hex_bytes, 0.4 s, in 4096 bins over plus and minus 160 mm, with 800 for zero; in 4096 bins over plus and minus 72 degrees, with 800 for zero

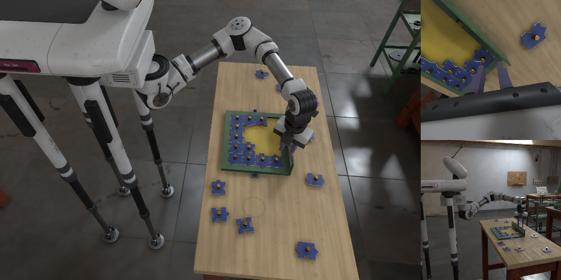R 259 814 605, 0 100 0, 78 0 -63, 26. Base. Camera 916, 0 78 62, 100 0 0

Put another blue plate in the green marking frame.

8EACB89117FA801939C36800800800
